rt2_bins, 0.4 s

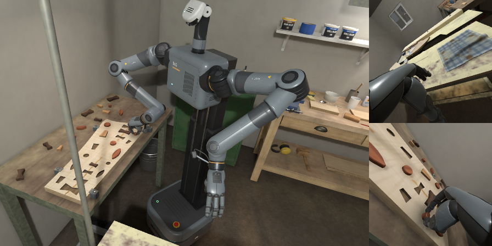R 274 -216 890, -19 -25 -95, 56 -82 11, 3, tips 17 32 123, 24 58 125, 6 45 63, -14 43 57. L 322 456 984, 1 0 -100, -60 -80 0, 96, tips 17 13 122, 29 -106 123, 6 -107 125, -18 -107 121. Base. Camera 832 809 1725, -57 -62 -54, -77 63 11

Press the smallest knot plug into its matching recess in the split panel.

0 128 128 133 128 128 128 254 128 128 128 128 128 128 128 128 128 128 128 128 128 128 128 128 128 128 0 128 128 128 128 128 128 128 128 128 128 128 128 128 128 128
